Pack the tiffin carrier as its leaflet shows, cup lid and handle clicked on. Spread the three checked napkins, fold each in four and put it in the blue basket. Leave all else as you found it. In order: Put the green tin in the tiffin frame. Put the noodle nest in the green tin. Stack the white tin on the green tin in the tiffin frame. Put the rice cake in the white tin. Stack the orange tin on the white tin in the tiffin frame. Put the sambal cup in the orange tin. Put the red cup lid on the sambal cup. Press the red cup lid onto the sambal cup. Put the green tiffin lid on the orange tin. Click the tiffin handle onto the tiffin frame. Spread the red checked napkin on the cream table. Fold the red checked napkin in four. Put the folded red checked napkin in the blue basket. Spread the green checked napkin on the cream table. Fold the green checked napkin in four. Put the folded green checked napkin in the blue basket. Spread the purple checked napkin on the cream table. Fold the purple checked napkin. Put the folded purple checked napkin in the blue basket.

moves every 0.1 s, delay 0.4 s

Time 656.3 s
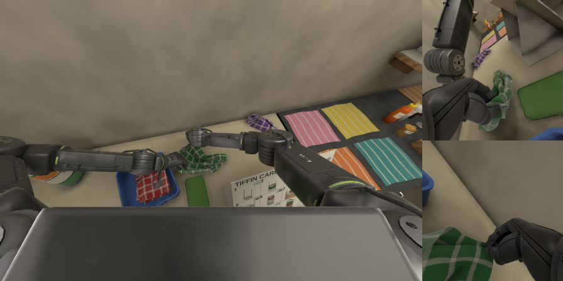C560 R468670348500600501451500587000t514539601i520546604m505546604r491536547l482535543e544596300 L461653304500600500417500445000t513464602i519452604m505453604r492464547l482465543e379569279 E500560

hold
R507488499500502500500 L503493499
R513478499500504500500 L504486500
R517469499500505500500 L504480500
R519467499500505500500e525486509 L504479501500501500500
R519466499500505500500e524484509 L504478500
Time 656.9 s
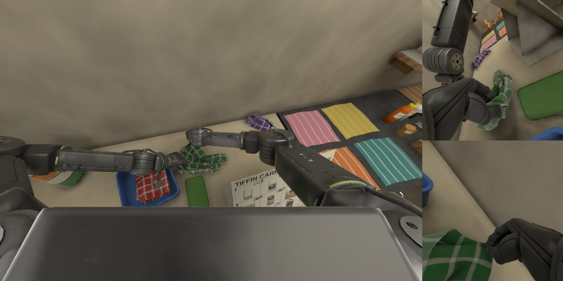C560 R469670348500600500452500588000t514539601i520546604m505546604r491536547l482535543e545596301 L461653304500600500417500445000t513464602i519452604m505453604r492464547l482465543e380569279 E500560

R519467499500505500500 L504479500
R518467499499505500500 L504479500500501500500
R518467498499505500500 L505479501
R519466499500505500500 L505478501500501501500
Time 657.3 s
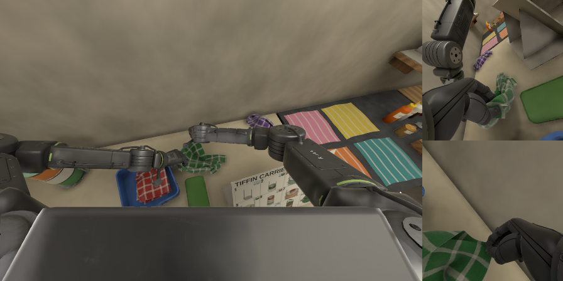C560 R474659348500600501457499590000t514539601i520546604m505546604r491536547l482535543e553592303 L462646305500600500416500445000t513464602i519452604m505453604r492464547l482465543e378566279 E500560

R519467499500505500500 L505478501
R519467499500505500500 L504478500
R519467499500505500500e518483504 L505479500500501500500
R521470497499505500500 L507479501
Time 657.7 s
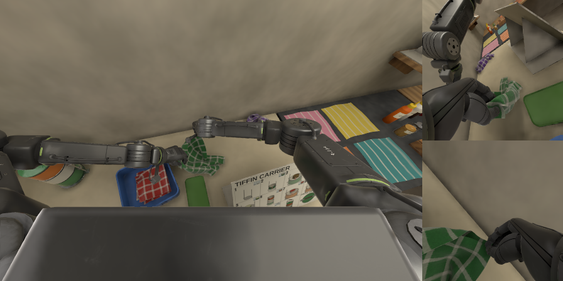C560 R480648348500600500463500593000t514540601i520546604m505546604r491536547l482535543e561587305 L463639305500600500416500446000t513464602i519452604m505453604r492464547l482465543e378562280 E500560

R524473497500505500500 L509479502
R526475496500505500500 L511479503
R527476496500505500500 L513479503500501500500e508487513
R527476496500505500500 L513479503
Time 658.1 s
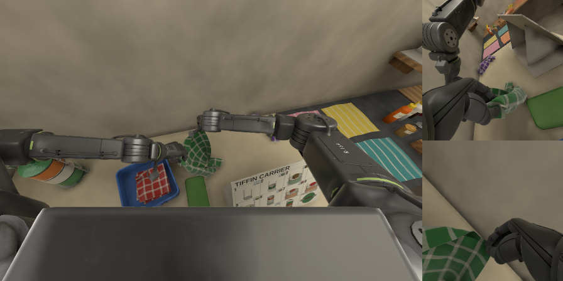C560 R487638348500600501468499595000t514540601i520546604m505546604r491536547l482535543e567582306 L465632306500600500415500447000t513464602i519452604m505453604r492464547l482465543e378558280 E500560

R527477495499505500500e522480499 L513479503
R526476496500505500500e522472501 L512479503
R526476495500505499500e522468501 L512479503
R526476496500505499500e521468500 L512479503
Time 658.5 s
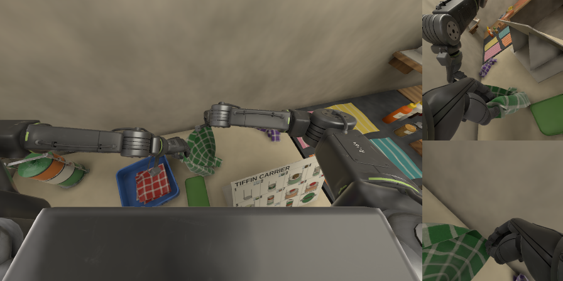C560 R495630346500600501474499596000t514540601i520546604m505546604r491536547l482535543e575579305 L468625307500600500415500448000t513464602i519452604m505453604r492464547l482465543e379554284 E500560

R526476495499505500500e520468498 L512479503
R526476496499505500500e519467497 L512479503
R526476496499505500500e520466495 L512479503501501500500
R527477496500504500500e519466493 L512479503
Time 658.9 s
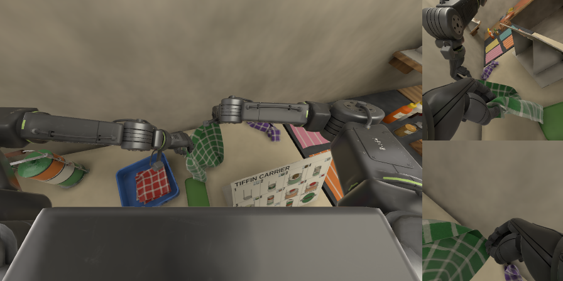C560 R504622345500600501479499598000t514540601i520546604m505546604r491536547l482535543e583569305 L472619309500600500415500448000t513464602i519452604m505453604r492464547l482465543e382550287 E500560

R526477496500504500500e520467491 L512479503
R526476495500505500500e518468490 L512479503
R526476495500505499500e517469489 L512479503e506491507
R529477495500505499500e517471486 L515480503e512486511
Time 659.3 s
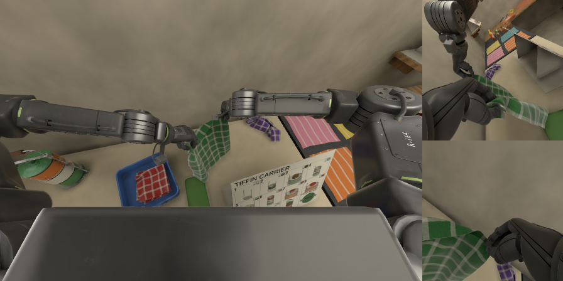C560 R512614344499600500485500599000t514540601i520546604m505546604r491536547l482535543e590558303 L476612310500600500414500448000t513464602i519452604m505453604r492464547l482465543e384546290 E500560

R531479495e522477481 L517481504
R532479495499503500500 L519481504
R534480496499503500500 L520482505
R534480495500503500500 L520482504
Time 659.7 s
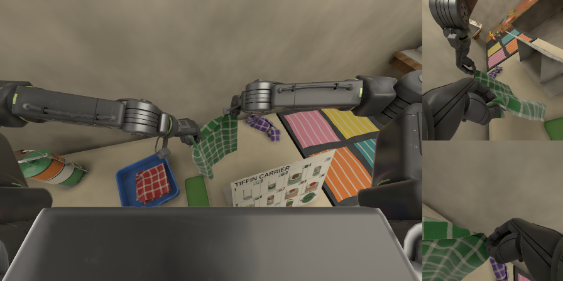C560 R521606343500600501490499600000t514540601i520546604m505546604r491536547l482535543e596547299 L480604312500600501414500448000t513464602i519452604m505453604r492464547l482465543e387542293 E500560

R533480495500503500500 L520482504
R532480495500503500500 L520481504
R532480495500503500500 L520481505
R533480495500503499500 L519482505
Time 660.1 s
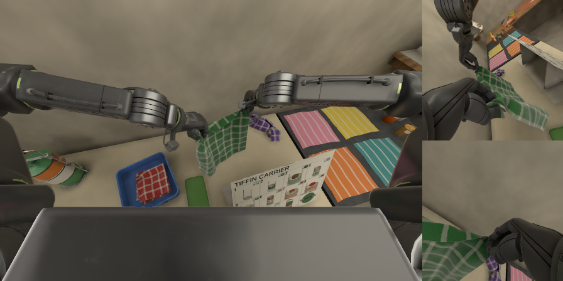C560 R532600342500600500494500600000t514540601i520546604m505546604r491536547l482535543e604544291 L486599313500600501414500448000t513464602i519452604m505453604r492464547l482465543e393537298 E500560

R531481495500503499500 L518483504
R522487496 L513488502
hold
R503497499 L501497500
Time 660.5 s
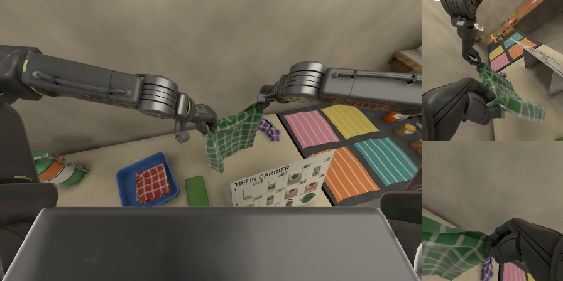C560 R544593340500600500497500600000t514540601i520546604m505546604r491536547l482535543e611542281 L494592316500600501414500448000t513464602i519452604m505453604r492464547l482465543e399533302 E500560

hold
hold
hold
hold
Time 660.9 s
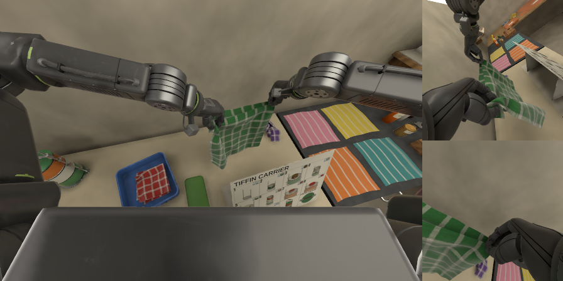C560 R549590340500600500499500600000t514540601i520545604m505546604r491536547l482535543e614542276 L496590316500600501414500448000t513464602i519452604m505452604r492464547l482465543e402532303 E500560

hold
R499499498 L498500498
hold
hold
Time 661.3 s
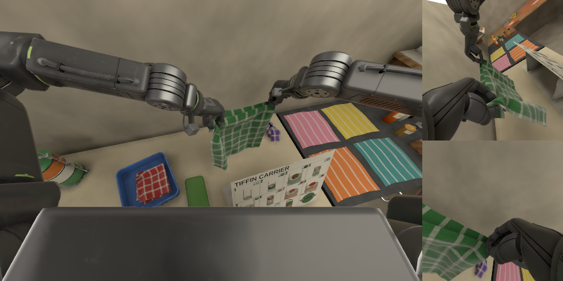C560 R549590340500600500499500600000t514540601i520545604m505546604r491536547l482535543e614542276 L496590316500600501414500448000t513464602i519452604m505452604r492464547l482465543e402532303 E500560

hold
R499500499
hold
hold
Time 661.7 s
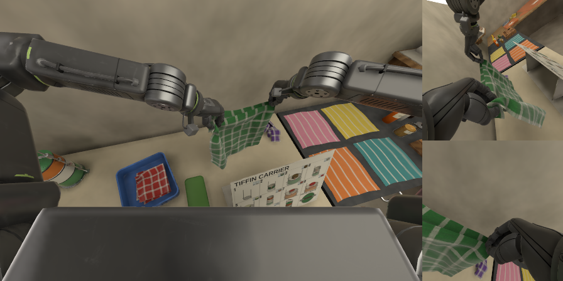C560 R549590340500600500499500600000t514540601i520545604m505546604r491536547l482535543e614542276 L496590316500600501414500448000t513464602i519452604m505452604r492464547l482465543e402532303 E500560

R499499499
hold
hold
hold
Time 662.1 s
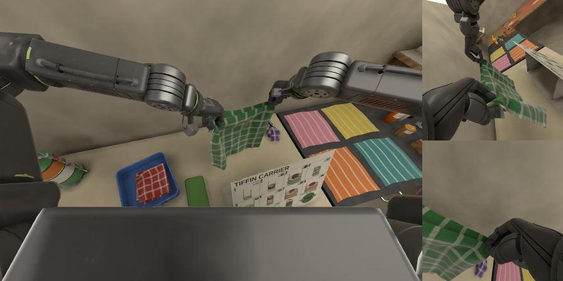C560 R548590340500600500499500600000t514540601i520545604m505546604r491536547l482535543e614542276 L496590316500600501414500448000t513464602i519452604m505452604r492464547l482465543e402532303 E500560

hold
hold
hold
hold
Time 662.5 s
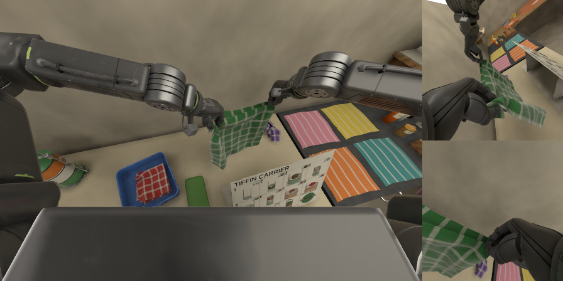C560 R548590340500600500499500600000t514540601i520545604m505546604r491536547l482535543e614542277 L496590316500600501414500448000t513464602i519452604m505452604r492464547l482465543e402532303 E500560

hold
hold
hold
hold
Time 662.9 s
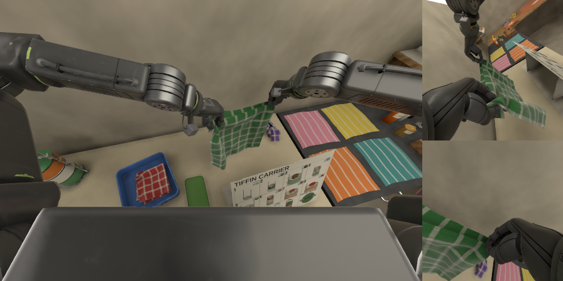C560 R548590340500600500499500600000t514540601i520545604m505546604r491536547l482535543e614542277 L496590316500600501414500448000t513464602i519452604m505452604r492464547l482465543e402532303 E500560

hold
hold
hold
hold
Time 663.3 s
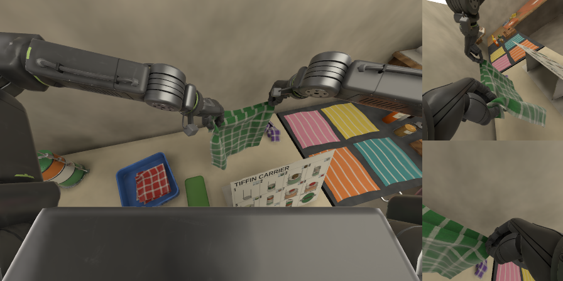C560 R548590340500600500499500600000t514540601i520545604m505546604r491536547l482535543e614542277 L496590316500600501414500448000t513464602i519452604m505452604r492464547l482465543e402532303 E500560

hold
hold
hold
hold
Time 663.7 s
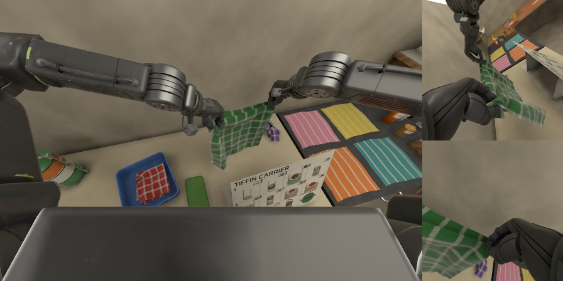C560 R548590340500600500499500600000t514540601i520545604m505546604r491536547l482535543e614542277 L496590316500600501414500448000t513464602i519452604m505452604r492464547l482465543e402532303 E500560

L499499499500505500500
L499499499500510500500
L500499499500514500500
L500500499500516500500
L500500499499516500500
L500500499499516500500
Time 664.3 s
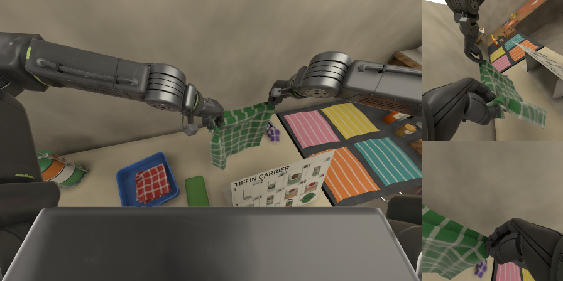C560 R548590340500600500499500600000t514540601i520545604m505546604r491536547l482535543e614542277 L496590316500600501413500451000t513464602i519452604m505452604r492464547l482465543e401532303 E500560

L500499499500516500500
L500499499500516499500
L500499499500516499500
L500499499500516500500
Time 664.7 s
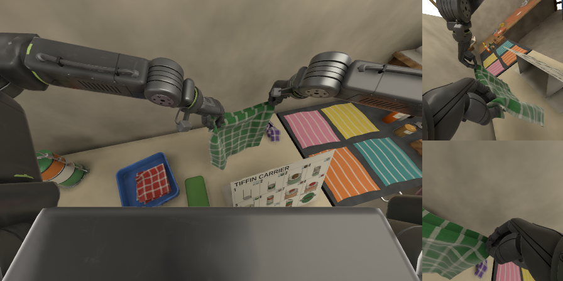C560 R548590340500600500499500600000t514540601i520546604m505546604r491536547l482535543e614542277 L496590316500600500406500467000t513464602i519452604m505452604r492464547l482465543e401532302 E500560

L500500499500516500500e503506503
L500500499500516500500
L500500499500516500500
L500499499500515500500
